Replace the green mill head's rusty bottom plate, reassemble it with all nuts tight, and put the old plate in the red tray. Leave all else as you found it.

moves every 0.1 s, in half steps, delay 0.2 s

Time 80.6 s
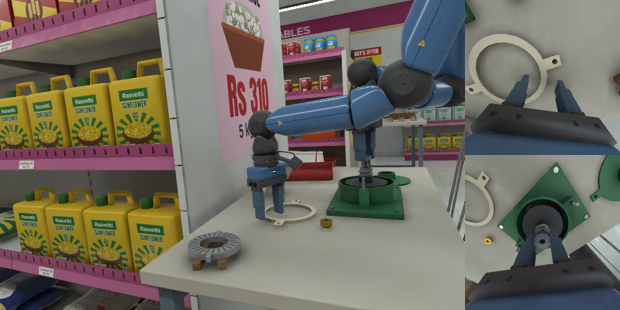C508 R586543475500600500584500554031e659504499 L517570456500600500419500441054e587498417

R485502560502532499500 L579450521
R481522566502534499500 L589454524
R479536567500536500500 L593456525
R479540567501538502500 L593456525
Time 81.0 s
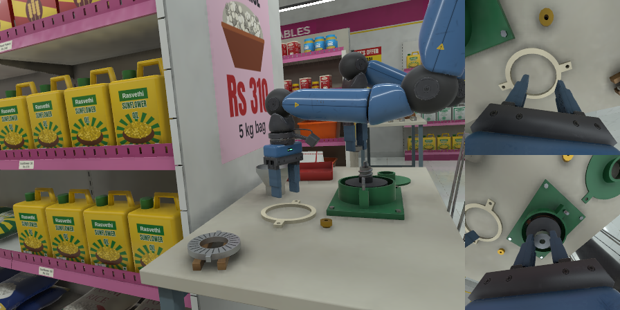C508 R582540486500600500594500533031e658504499 L532557460499600500419499441054e599502413

R480542564503538501500 L593454525501502497500
R480544564503538501500 L593454525
R481544566500538500500 L596456526
R481544566500538500500 L598460525
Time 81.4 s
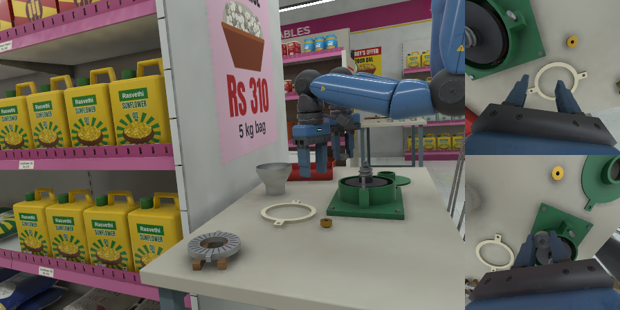C508 R578550501500600500600500505031e656503499 L553547465500600500419500442054e608503408

R478544565501538502500 L596464526500500500500
R479546562503538501500 L589482524
R482550559502538499500 L577502522
R484556550500538500500 L563522516
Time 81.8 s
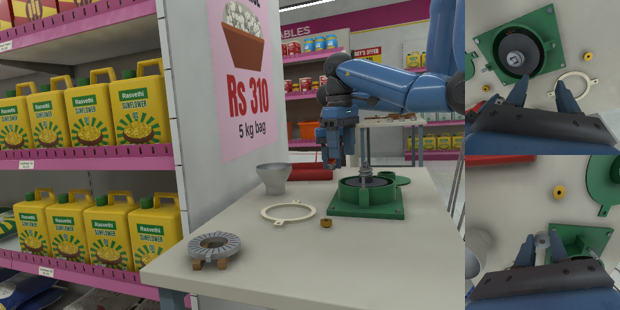C508 R573560516500600500597500475031e651503501 L574539471499600500418499442054e612503404

R486558539501534502500 L547536513
R493548522503522501500 L525548506
R498532507 L509554501
R500514500500502500500 L502556499
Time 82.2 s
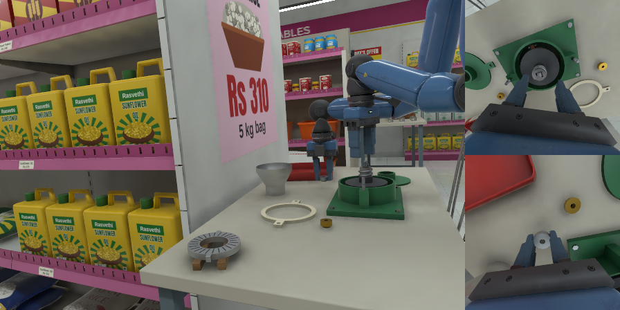C508 R570572526500600500587500451031e645502503 L586545474499600500419499442054e614504401

R501502497 L500552500
L500544500
L500532500
R500502500 L500516500
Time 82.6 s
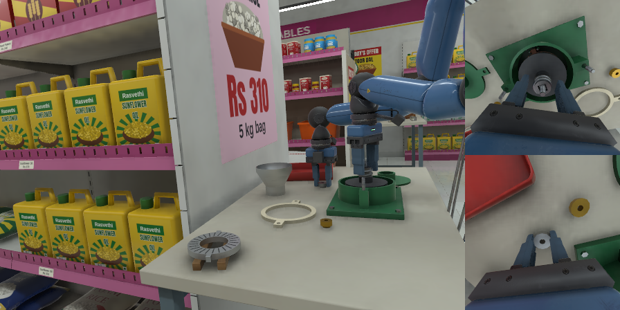C508 R570575526500600500586500449031e645502503 L586557474500600500419500442054e614503400

hold
L500500500
hold
R500502500500500500511 L500500500500500500470
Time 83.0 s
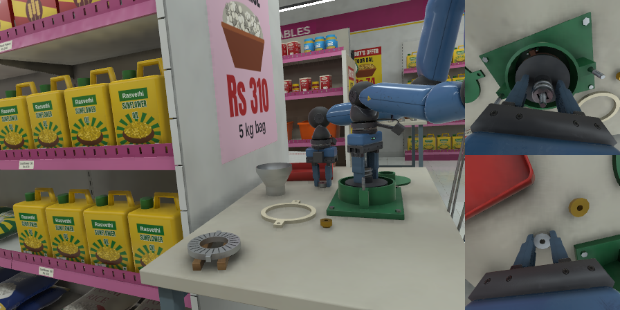C508 R570575526500600500586500449031e645502503 L586560474500600500419500442054e614503400

hold
hold
hold
hold
hold
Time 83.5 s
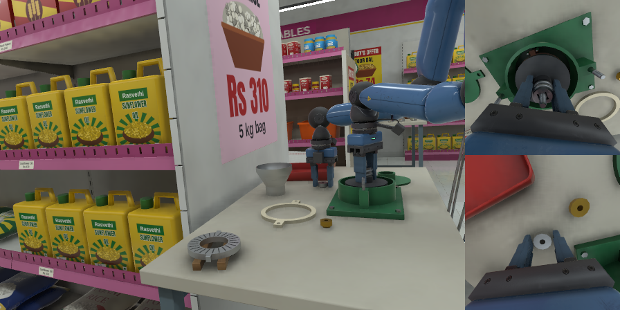C508 R570575526500600500586500449042e645502503 L586560474500600500419500442035e614504400

L500494500
L500476500
R500496500 L501452502
R502480499 L501436502
R503460497 L501424502
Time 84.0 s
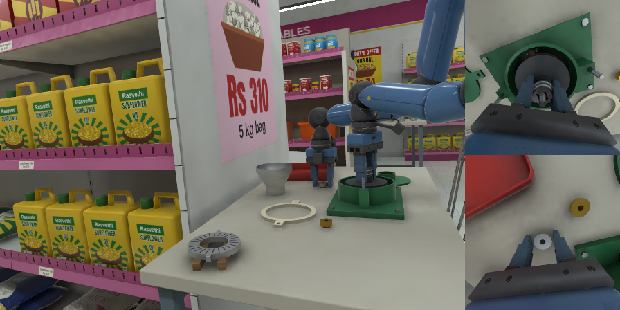C508 R569575526500600500586500449042e645502503 L586556474500600500419500442035e614504400

R507446483500506500500 L500426500
R510440469500514500500 L499434498
R516438450500518500500 L496452482
R522438435500518500500 L493468462
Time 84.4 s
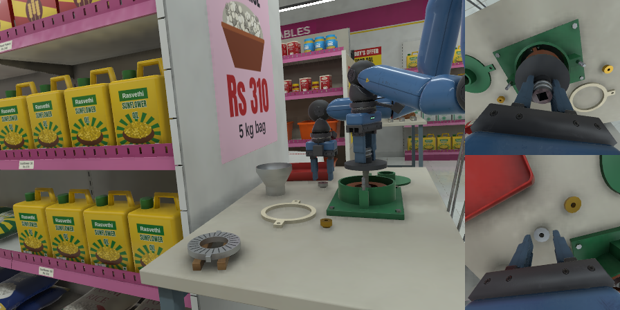C508 R570566524500600500584500446042e648503502 L586543474500600500418500442035e614504402

R524440422500520500500 L489482444
R525442415500520500500 L488490434
R529442414499520498500 L484500419
R529444414497522499500 L480508405
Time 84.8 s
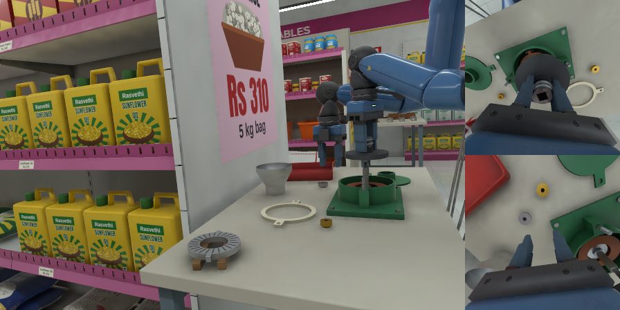C508 R575552509500600501575501434042e655503499 L584538465500600500418500442035e617503395

R529450412498522501500 L479518403
R529458412500520500500 L480528407
R526478421499518498500 L482544413
R522500435497514499500 L483558421
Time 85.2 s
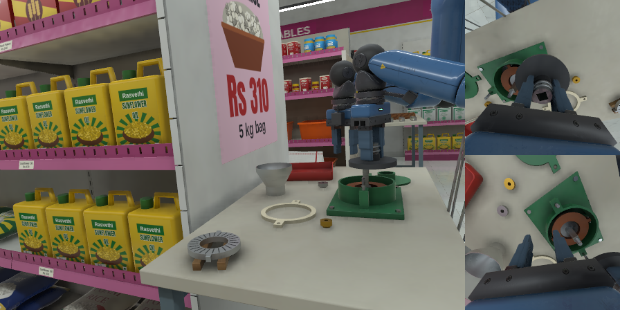C508 R581541490499600501564501423042e658504499 L580542445500600500418500442035e630500382

R516522448497512499500 L486572431
R513538459498512501500 L487580439
R509546478498508501500 L489578449
R504546492 L491568461
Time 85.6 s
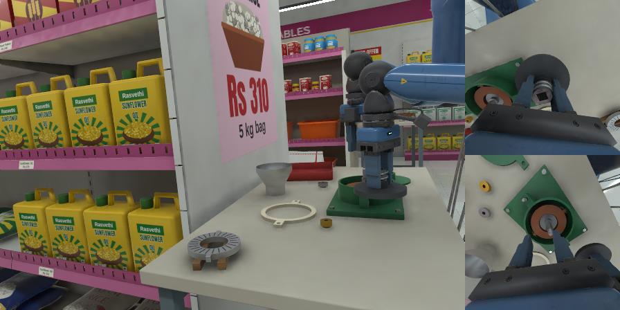C508 R585542476500600501555501416042e660504499 L576557428500600500418500442035e643497382

R500546500 L497548478
R500546500500500500500 L499528492
R500542500 L500508500500498500500
R503534501
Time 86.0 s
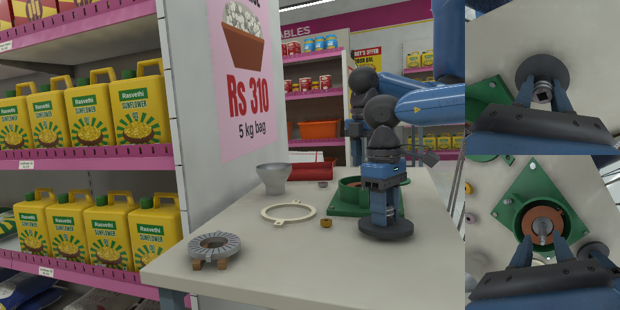C508 R586553475500600500553500415042e662503500 L575571421500600500419500442035e645497386

R503518501 L500496500
L500496500
R500500500
hold
